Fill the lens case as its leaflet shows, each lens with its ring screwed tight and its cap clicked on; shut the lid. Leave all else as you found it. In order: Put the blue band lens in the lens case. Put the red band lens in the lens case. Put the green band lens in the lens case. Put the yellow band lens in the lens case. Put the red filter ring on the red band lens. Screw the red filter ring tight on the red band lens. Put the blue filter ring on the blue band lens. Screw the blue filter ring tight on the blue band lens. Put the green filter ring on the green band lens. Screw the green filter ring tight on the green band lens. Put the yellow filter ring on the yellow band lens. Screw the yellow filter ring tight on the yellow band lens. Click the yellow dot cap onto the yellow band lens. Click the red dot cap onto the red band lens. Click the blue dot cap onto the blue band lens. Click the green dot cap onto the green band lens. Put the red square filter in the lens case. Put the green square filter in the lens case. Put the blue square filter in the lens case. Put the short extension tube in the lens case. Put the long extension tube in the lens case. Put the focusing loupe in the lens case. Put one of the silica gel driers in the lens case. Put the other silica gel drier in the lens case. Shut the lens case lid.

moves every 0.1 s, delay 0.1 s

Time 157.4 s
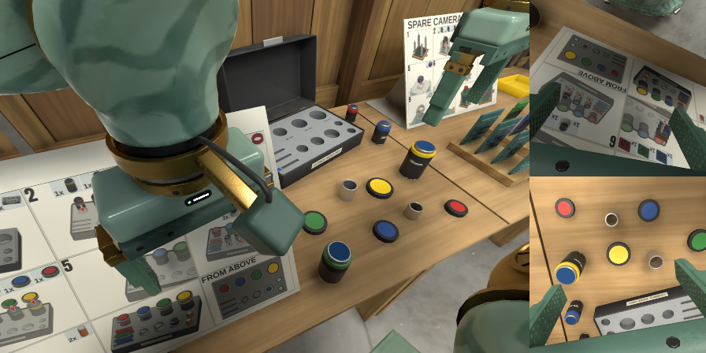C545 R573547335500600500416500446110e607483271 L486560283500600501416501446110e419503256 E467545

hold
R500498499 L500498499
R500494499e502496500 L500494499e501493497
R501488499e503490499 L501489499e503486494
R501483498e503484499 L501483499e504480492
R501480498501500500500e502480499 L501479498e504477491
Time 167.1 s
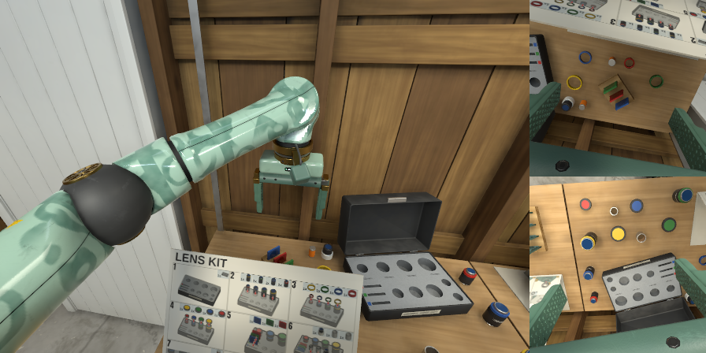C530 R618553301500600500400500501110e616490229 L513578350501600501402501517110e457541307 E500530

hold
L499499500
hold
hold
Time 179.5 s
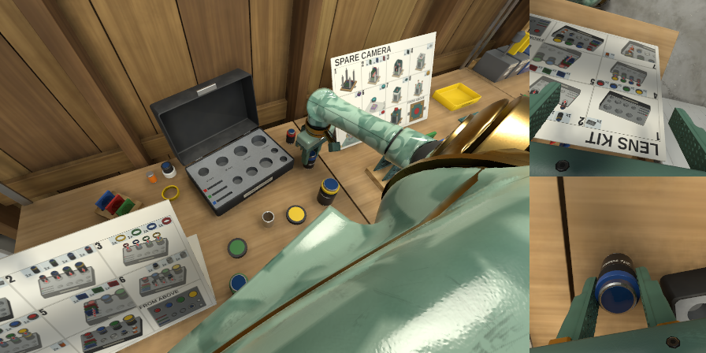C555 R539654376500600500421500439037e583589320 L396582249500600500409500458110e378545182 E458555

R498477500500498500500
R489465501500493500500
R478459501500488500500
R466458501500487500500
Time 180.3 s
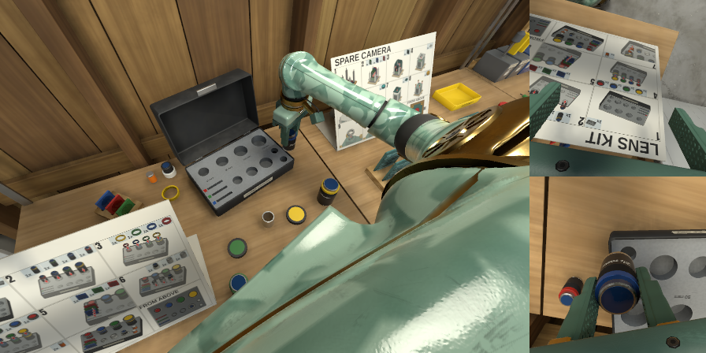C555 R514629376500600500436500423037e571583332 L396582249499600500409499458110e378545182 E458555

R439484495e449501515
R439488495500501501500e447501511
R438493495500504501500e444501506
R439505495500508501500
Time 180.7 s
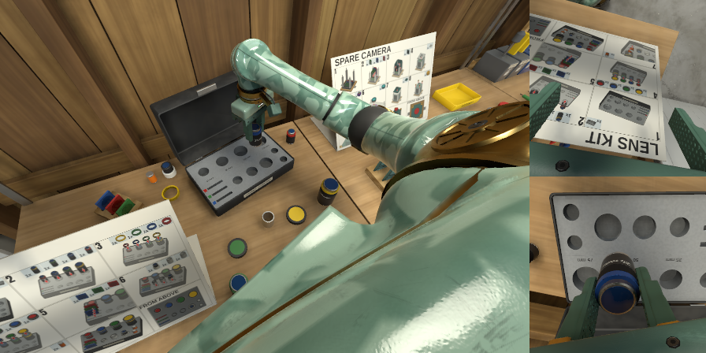C555 R488624374500600500434500425037e548583338 L396582249499600500409499458110e378545182 E458555

R442516496501512501500
R454525496501513501500
R467529497501511501500
R483527498501507501500
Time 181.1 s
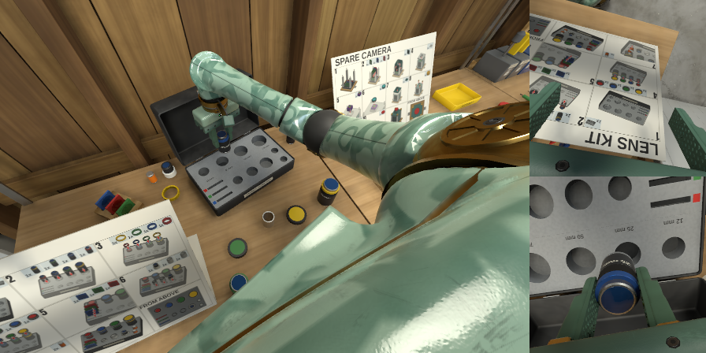C555 R468633373501600499423500436037e529585334 L396582249500600500409500458110e378545182 E458555

R494520500
R501512500
hold
hold
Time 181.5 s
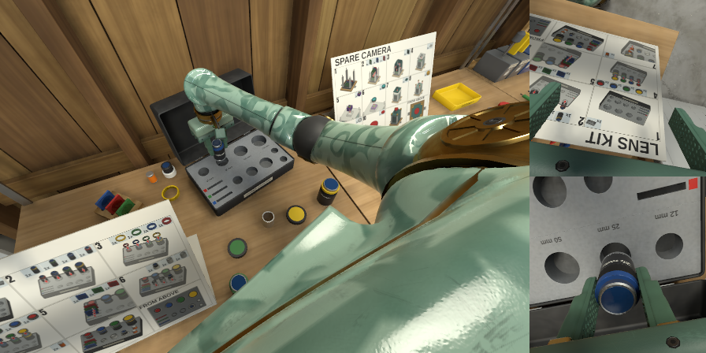C555 R466639373500600500421500438037e527586333 L396582249500600500409500458110e378545182 E458555

hold
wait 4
R501501500
R502503500
R502504499
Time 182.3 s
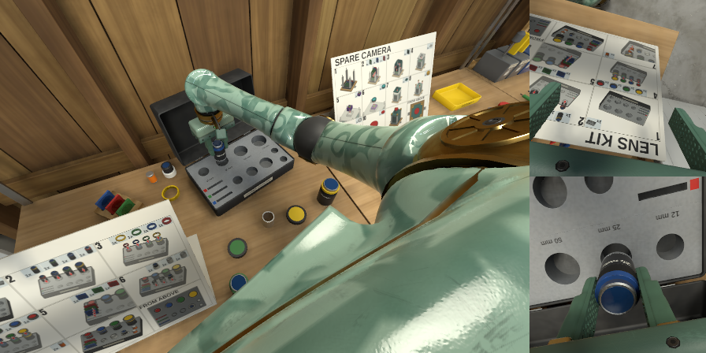C555 R467639373500600500421500439037e527586333 L396582249500600500409500458110e378545182 E458555

R502505498
R501505498
R502505499
R502505499
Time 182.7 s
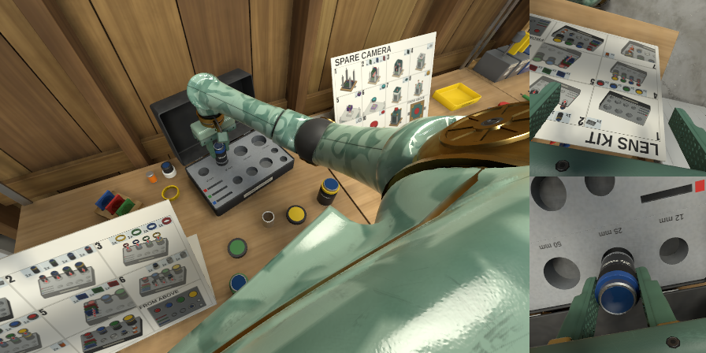C555 R467642372500600500421500439037e528587332 L396582249500600500409500458110e378545182 E458555

R501505499
R500505499
R500504500
R500505500
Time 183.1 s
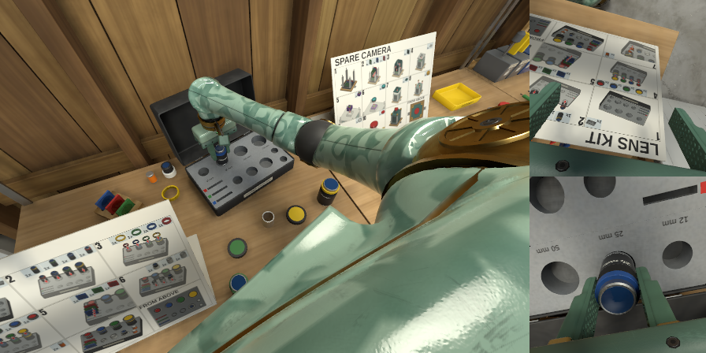C555 R468644372500600500421500439037e528587332 L396582249500600500409500458110e378545182 E458555

R500505500
R500505499
R500505499
R500505500
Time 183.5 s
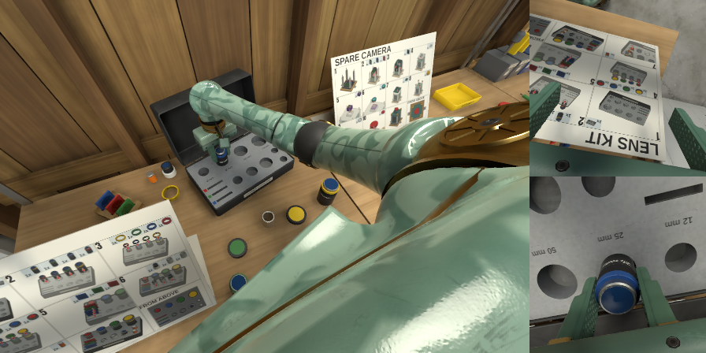C555 R468647372500600500421500439037e527588331 L396582249500600500409500458110e378545182 E458555

R501505500
R501504500
R500505500
R500505500
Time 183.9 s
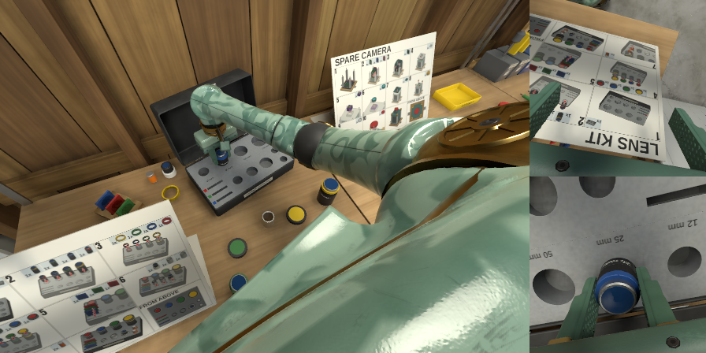C555 R468649372500600500421500439037e527588331 L396582249500600500409500458110e378545182 E458555

R500505500
R500505500
R500505500
R500499500
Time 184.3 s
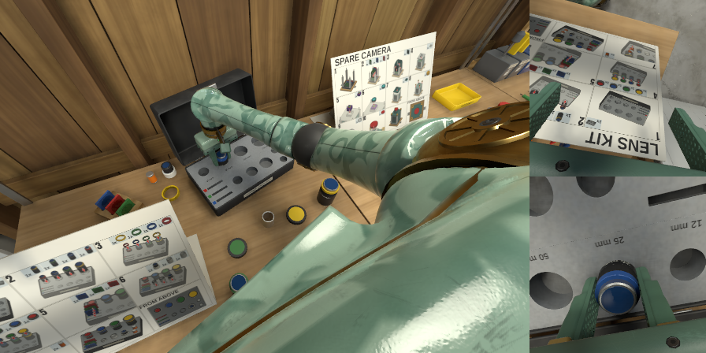C555 R467651373500600500421500439037e526588331 L396582249500600500409500458110e378545182 E458555

hold
hold
hold
R501499499
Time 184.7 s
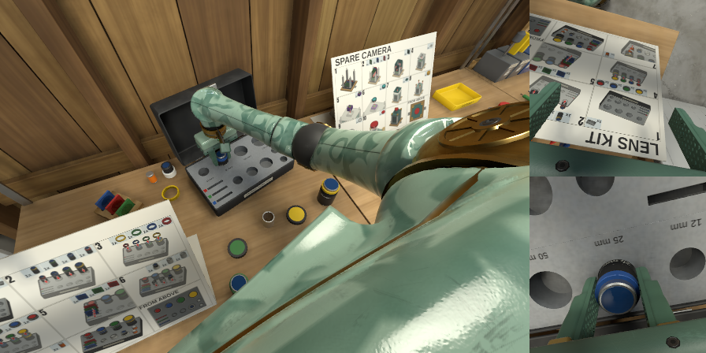C555 R467651372500600500421500439037e526588331 L396582249500600500409500458110e378545182 E458555

hold
R501500500500500500514
R500500500500500500512
hold
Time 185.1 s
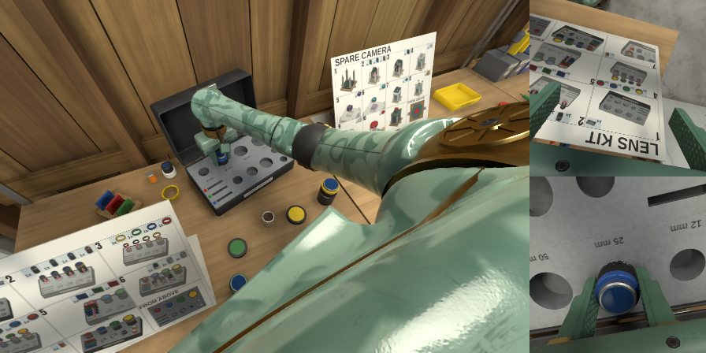C555 R468651372500600500421500439051e526588331 L396582249500600500409500458110e378545182 E458555

hold
hold
hold
R501496500
R501486500
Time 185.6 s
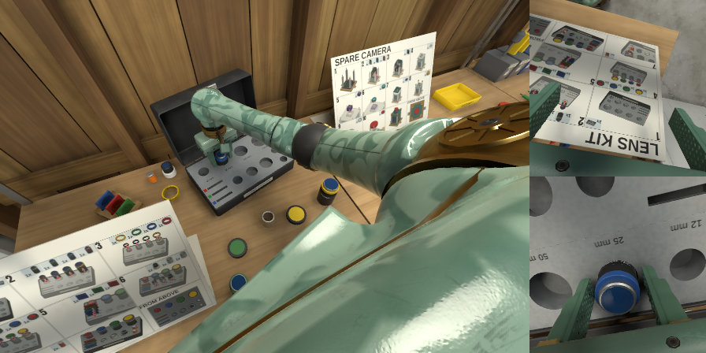C555 R468650372500600500421500438049e527588331 L396582249500600500409500458110e378545182 E458555

R502476501
R508472503
R517475507
R531484514
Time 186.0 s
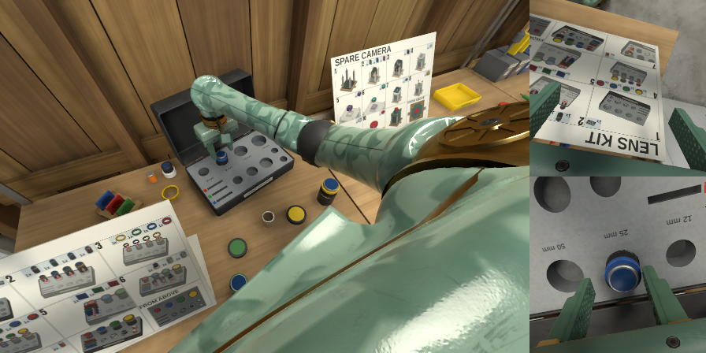C555 R471640374500600501421500439049e531587333 L396582249500600500409500458110e378545182 E458555

R542493520499500500505
R551496525
R557495527
R559496528500501499500
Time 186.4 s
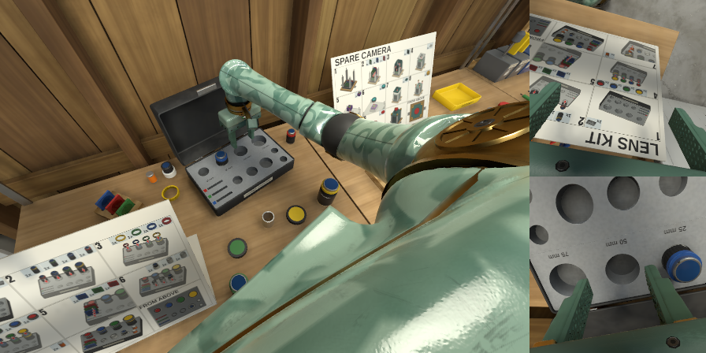C555 R491637383499600500421500439054e546585336 L396582249500600500409500458110e378545182 E458555

R559496529
R558495529
R557496527
R552499525
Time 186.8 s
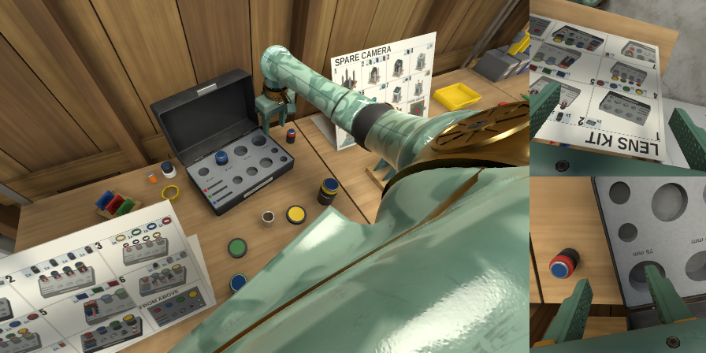C555 R515636395500600500421500439054e559581338 L396582249500600500409500458110e378545182 E458555

R542503520
R525509512
R509512504
R501509500
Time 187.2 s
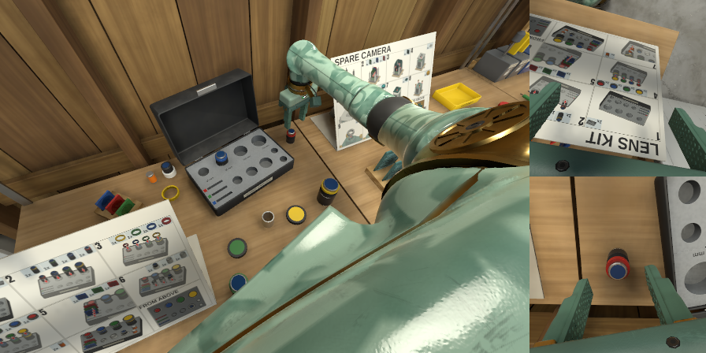C555 R527639401500600500421500439054e562579338 L396582249500600500409500458110e378545182 E458555

hold
hold
hold
hold
R498510504
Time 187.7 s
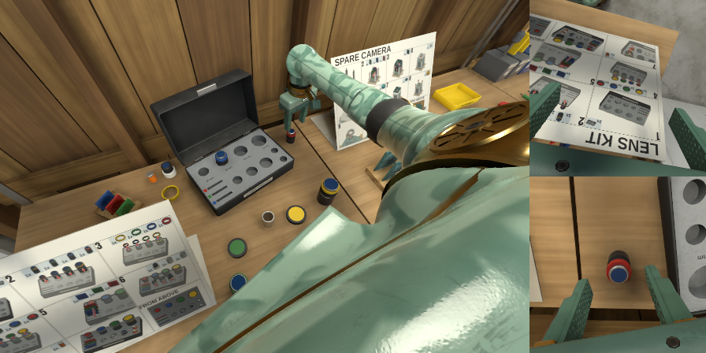C555 R527640401500600500421500439054e562580338 L396582249500600500409500458110e378545182 E458555

R496520508
R495526508
R497526505
R499522501
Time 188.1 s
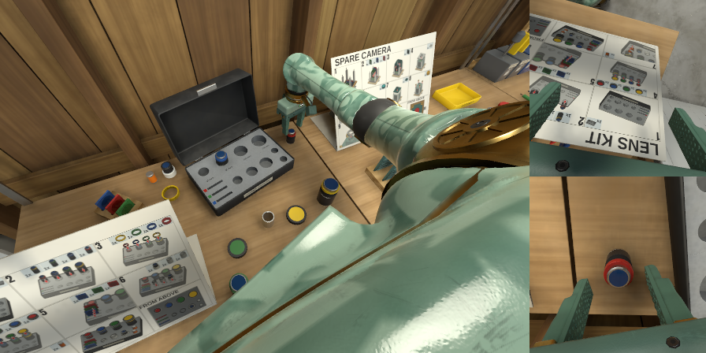C555 R525650403500600499421500439054e554581339 L396582249500600500409500458110e378545182 E458555

R500515500
R500508500
hold
hold
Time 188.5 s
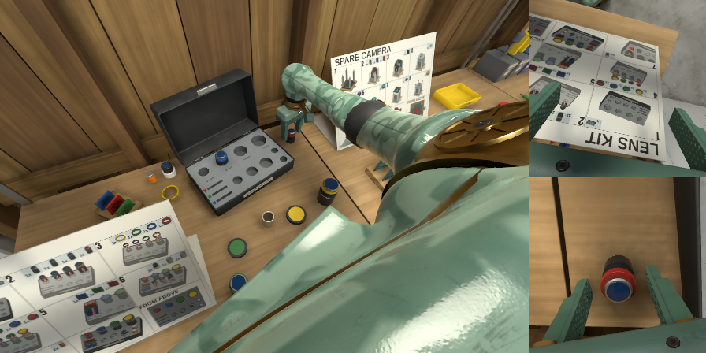C555 R525654404500600500421500439054e552581339 L396582249500600500409500458110e378545182 E458555

R500499500500500500460
R501499500500500500460
R500500499500500500460
R500500499500500500490
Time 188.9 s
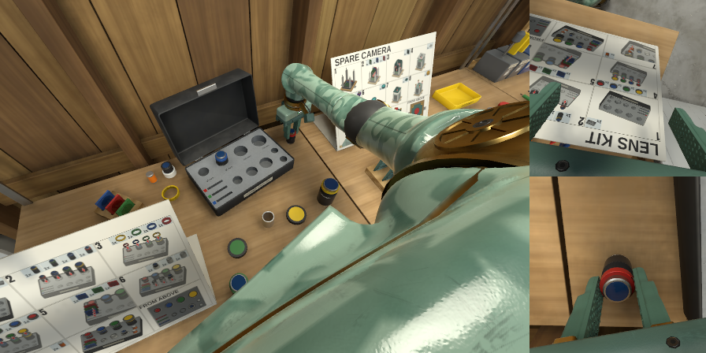C555 R525654404500600500421500439031e552581339 L396582249500600500409500458110e378545182 E458555

R500500499500500500490
R500500500500500500490
hold
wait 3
R500488499
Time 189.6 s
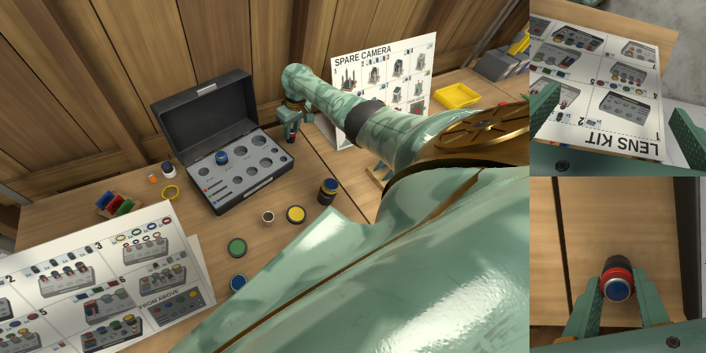C555 R525654404500600500421500439031e552581339 L396582249500600500409500458110e378545182 E458555

R497475497
R486463489500501500500
R473458479
R461462472500501500500
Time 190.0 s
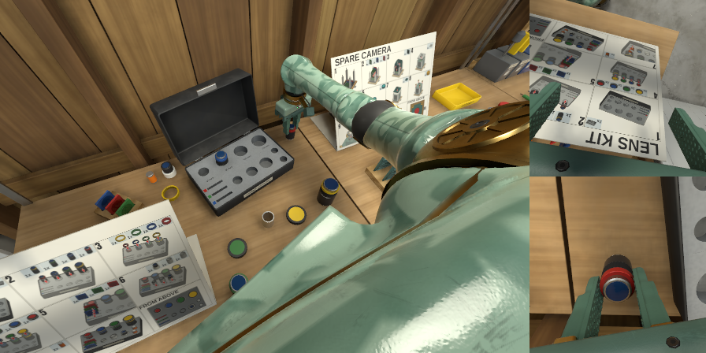C555 R521643401500600501420501440031e558581338 L396582249500600500409500458110e378545182 E458555

R451471469
R446480467
R444484466
R443486466
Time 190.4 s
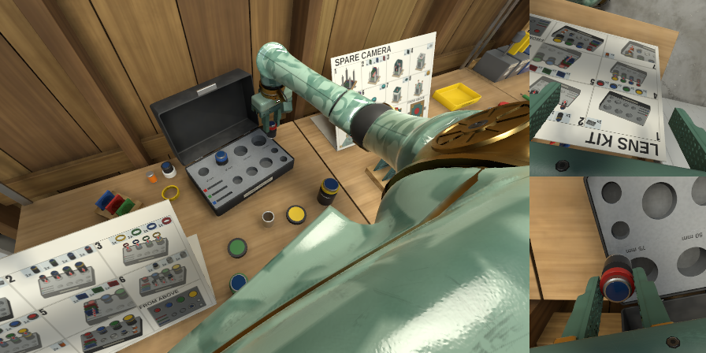C555 R501632388500600501420501440031e552583337 L396582249500600500409500458110e378545182 E458555

R442488466499499501500
R442490466e460504496
R443493467
R444501468
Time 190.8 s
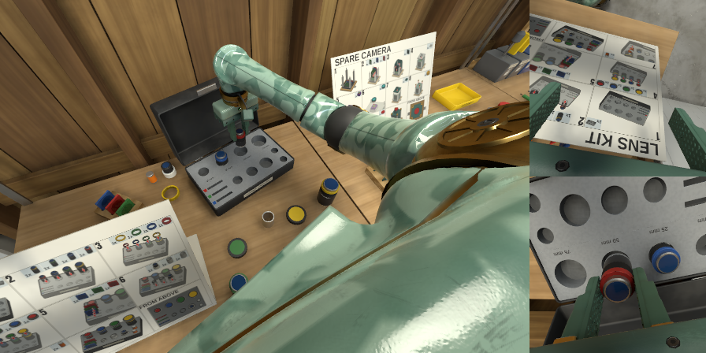C555 R477628374500600500420500440031e536584336 L396582249500600500409500458110e378545182 E458555

R447509470
R457520476
R468528483501499501500
R482527491
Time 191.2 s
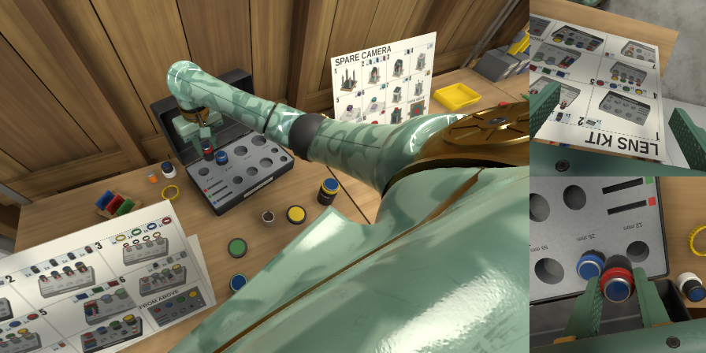C555 R457633363501600500420500440031e520585331 L397582249500600500409500458110e378545182 E458555

R494521496
R500511500
hold
hold
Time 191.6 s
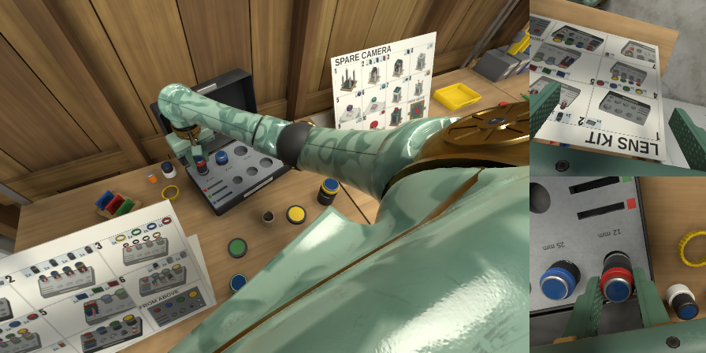C555 R454641362500600500421500439031e519586329 L396582249500600500409500458110e378545182 E458555

hold
R501501500
R501503500
R501505500
R501505500
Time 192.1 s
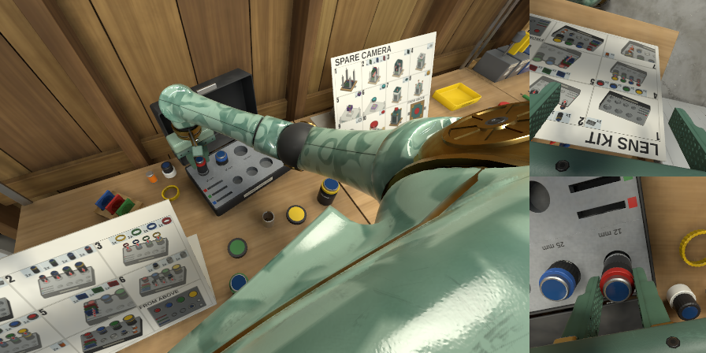C555 R454642362500600500421500439031e519586329 L396582249500600500409500458110e378545182 E458555

R500505500
R500505500
R501505500
R501505500
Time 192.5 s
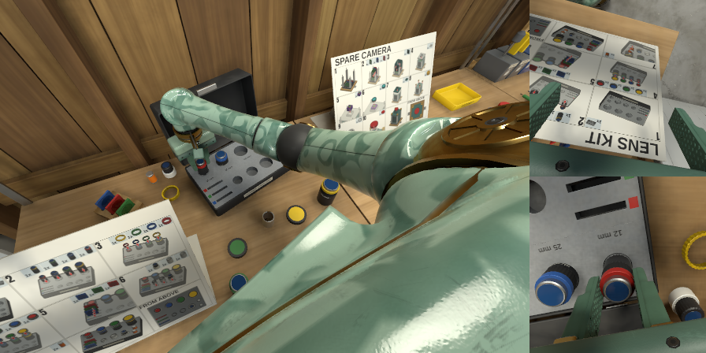C555 R454644362500600500421500439031e518587329 L396582249500600500409500458110e378545182 E458555

R500505500
R500505499
R500505499
R500506499
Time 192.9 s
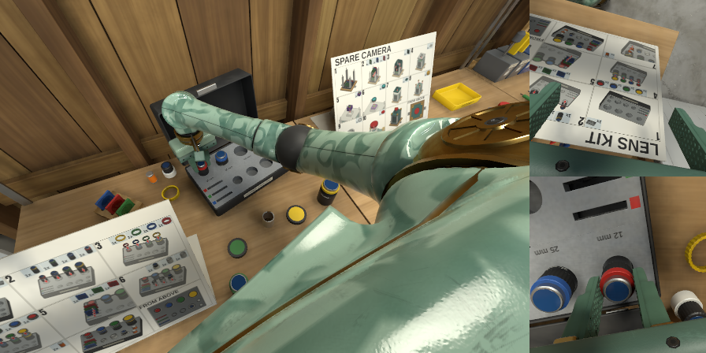C555 R454647362500600500421500439031e518587328 L396582249500600500409500458110e378545182 E458555

R500506500
R500505500
R501505500
R501505499
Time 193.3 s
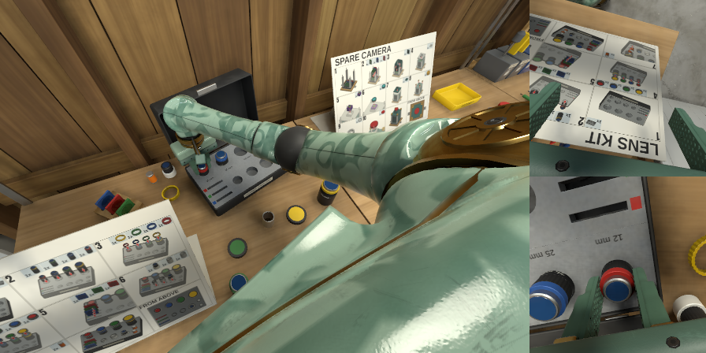C555 R454649362500600500421500439031e518587328 L396582249500600500409500458110e378545182 E458555

R500505499
R500504500
R500499500
hold
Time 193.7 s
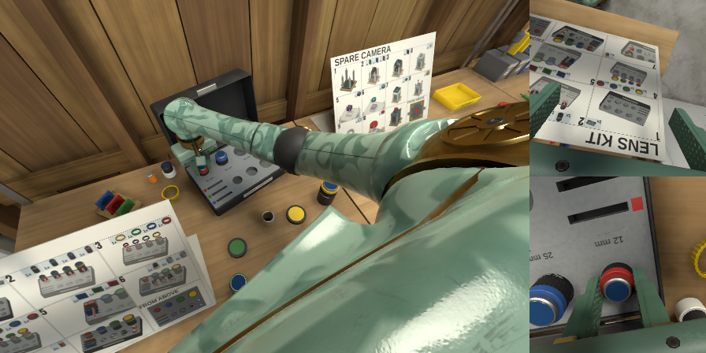C555 R454650362500600500421500439031e517588328 L396582249500600500409500458110e378545182 E458555

hold
hold
hold
hold
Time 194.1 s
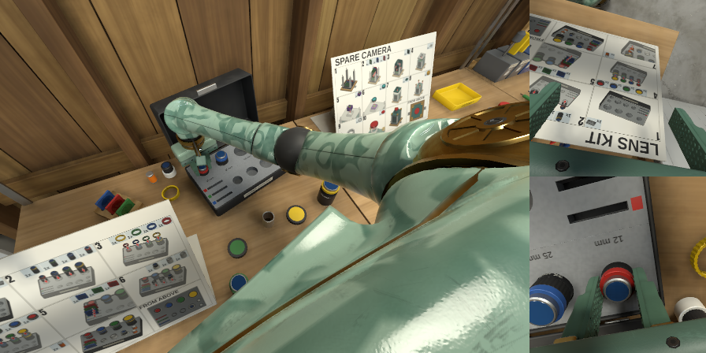C555 R454650362500600500421500439031e517588327 L396582249500600500409500458110e378545182 E458555

R500500500500500500514
R500500500500500500512
hold
hold
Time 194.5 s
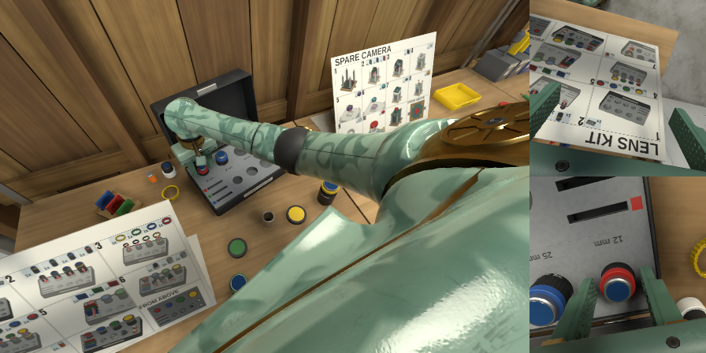C555 R454650362500600500421500439043e517587327 L396582249500600500409500458110e378545182 E458555

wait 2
R501497499
R501487499
R502475497500499500506
R508465488500497500500
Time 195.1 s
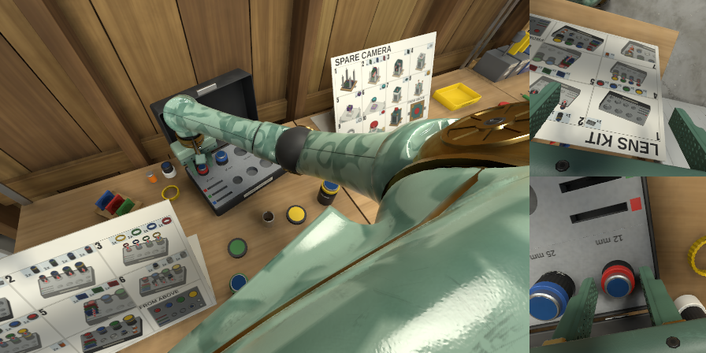C555 R454645362500600501421500439049e519587328 L396582249500600500409500458110e378545182 E458555

R516462477499494499510
R523460466499491499500
R527461458499488499507
R529466450499484499500e535491517
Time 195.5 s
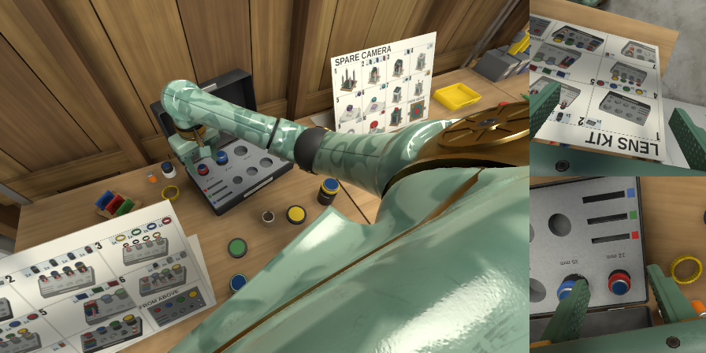C555 R462629349499600501429500430066e531590330 L396582249500600500409500458110e378545182 E458555

R530474445498480498500e533482521
R530483441498476498500e526486515
R527490441498474498500e518489511
R524496444498475498500e511491508
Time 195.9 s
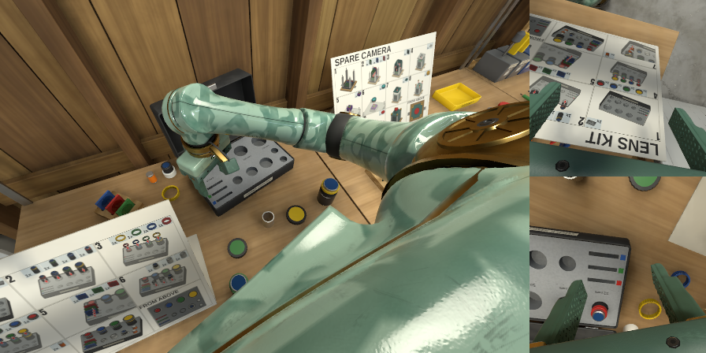C555 R473620326500600501455501411066e542585336 L396582249500600500409500458110e378545182 E458555

R522498447498476498500e505496503
R523499445499475499500
R524501440499471499500e495501499
R525506438499468499500e491507495
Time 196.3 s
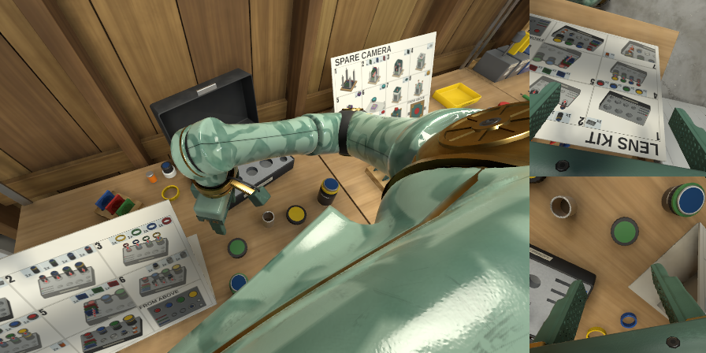C555 R482620303501600501491501400066e543584337 L396582249500600500409500458110e378545182 E458555

R523513440499468500500e489512490
R519524451499470500500e497521482
R514531465499474500500
R508529480499484500500
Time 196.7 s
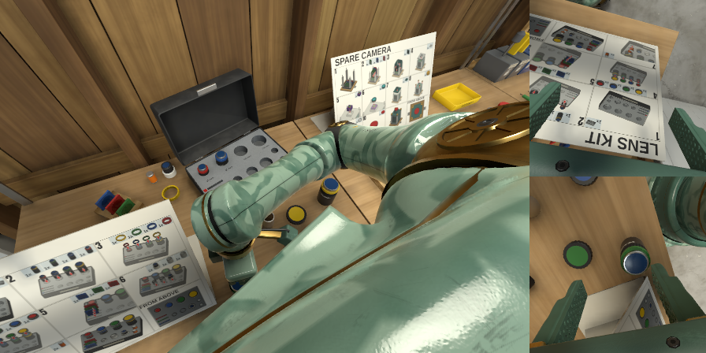C555 R490629283500600501533501406066e542592330 L396582249500600500409500458110e378545182 E458555

R503521492499494500500
R501511498
hold
hold
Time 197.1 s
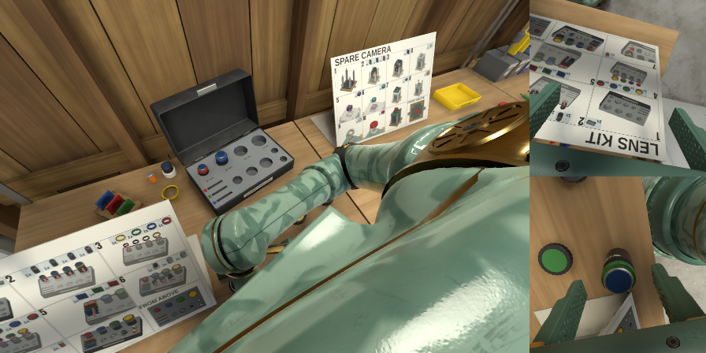C555 R491635281500600500538500407066e546597325 L396582249500600500409500458110e378545182 E458555

R499501499
R492511498
R485521496
R487528496
R493529498
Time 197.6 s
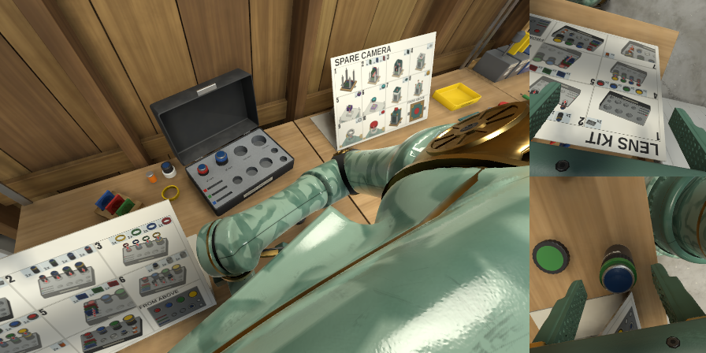C555 R487641280501600500538500407066e545600321 L396582249500600500409500458110e378545182 E458555

R498526499e512510486
R500519500
R500511500
R500504500500500501500
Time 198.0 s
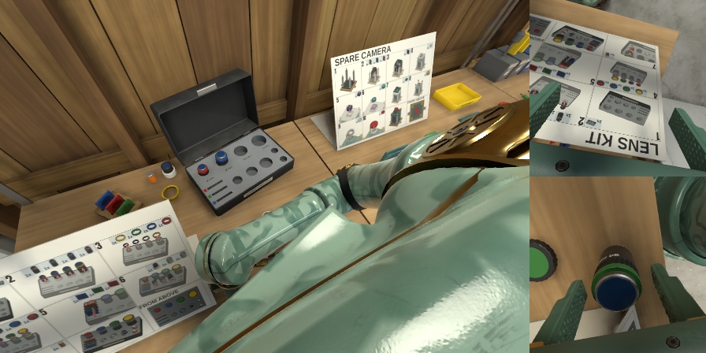C555 R486651280501600500538499407066e548603316 L396582249500600500409500458110e378545182 E458555

hold
R501499500500500501460
R501499500500500500460
R500499500500500500460
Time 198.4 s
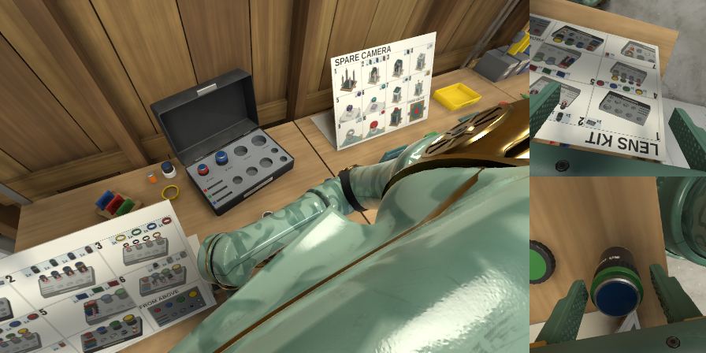C555 R486651280500600500538500407043e548603316 L396582249500600500409500458110e378545182 E458555

R500500500500500500490
R500500500500500500490
R500500500500500500490
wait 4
R501487501
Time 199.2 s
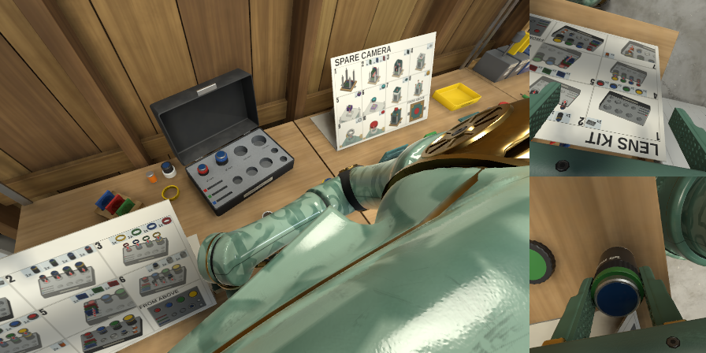C555 R486651280500600500538500407043e548603316 L396582249500600500409500458110e378545182 E458555

R501473506
R500461521500502500500
R500456538500504499500
R499457551500505499500
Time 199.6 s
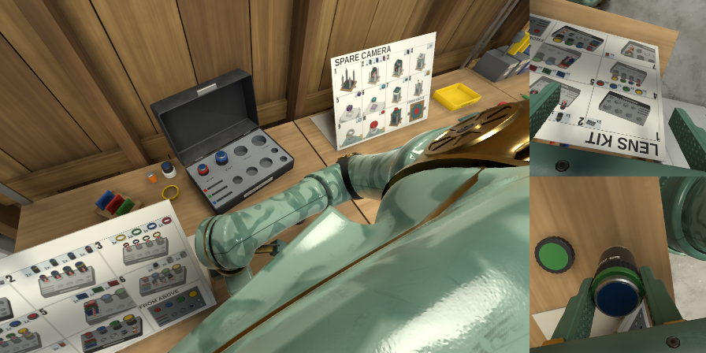C555 R486637288500600500535500406043e547596326 L396582249500600500409500458110e378545182 E458555

R498463558501505500500e510467533
R497472564501505500500e516472524
R497481567501505500500e518477517
R496488569500505500500e515483512
